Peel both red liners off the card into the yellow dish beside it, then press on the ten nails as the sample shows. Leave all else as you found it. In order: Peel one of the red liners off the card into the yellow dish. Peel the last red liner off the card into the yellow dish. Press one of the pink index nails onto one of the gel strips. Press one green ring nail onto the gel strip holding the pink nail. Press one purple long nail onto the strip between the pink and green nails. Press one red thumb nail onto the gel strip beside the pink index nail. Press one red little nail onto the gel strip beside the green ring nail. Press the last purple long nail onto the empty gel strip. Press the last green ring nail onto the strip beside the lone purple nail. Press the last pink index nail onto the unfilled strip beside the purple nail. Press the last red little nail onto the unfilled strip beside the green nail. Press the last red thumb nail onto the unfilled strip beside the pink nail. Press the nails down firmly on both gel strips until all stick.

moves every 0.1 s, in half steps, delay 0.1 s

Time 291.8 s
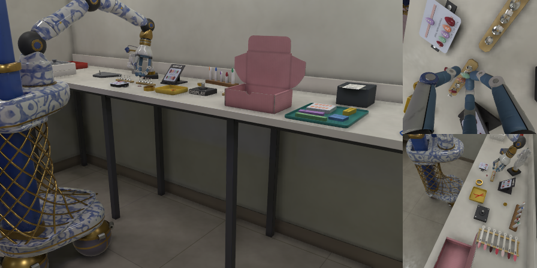C518 R418574753485597479556526578015t500471648i507504647m493504647e369483717

R446480474511502492500
R425496467515502490500t500501500
R414504462517504489500
R415506460517504489500
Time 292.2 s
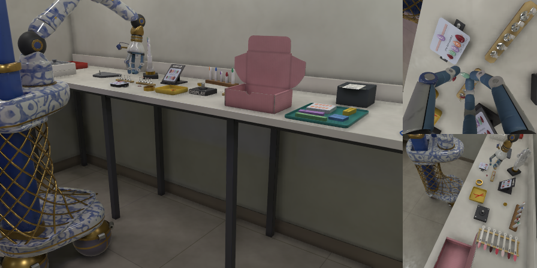C518 R406572748491599488559515579015t500470648i507504647m493504647e357466707

R426508461515502490500
R443514466511502492500t500500499
R462518469506502497500t500499500
R474518473505502498500
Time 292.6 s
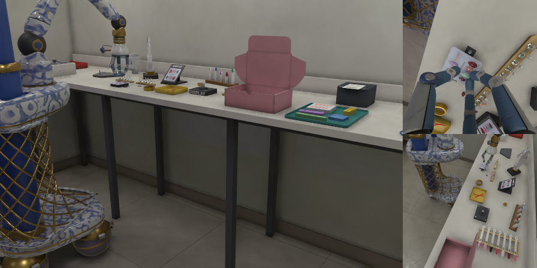C518 R393574740498600498562503579015t500471648i507504647m493504647e348458699

R483512480504500497500t500501500
R490506488
R495504493500500500500
hold
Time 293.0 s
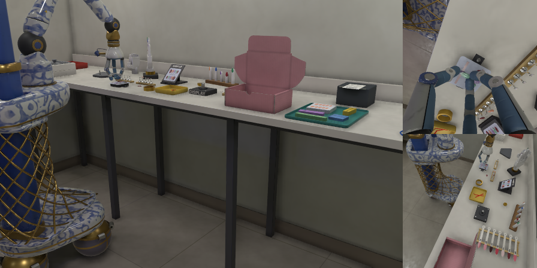C518 R390577736500600500562500579015t500471648i507504647m493504647e346456697

hold
R500500500
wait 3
R500506500
R500512500
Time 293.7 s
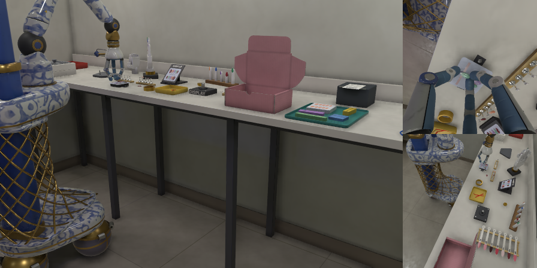C518 R389577736500600500562500578015t500471648i507504647m493504647e347457697

R500514500500502500500
R500512500
R500510500
R500506500
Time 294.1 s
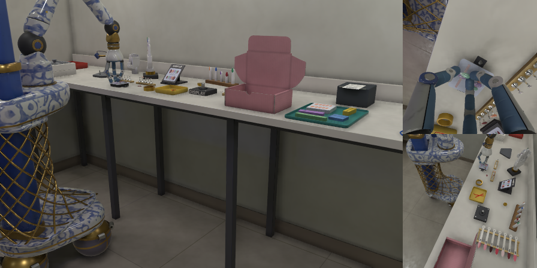C518 R389580736499600500563500578015t500471648i507504647m493504647e348458699

hold
hold
Rt500499500i500500499
R500500500
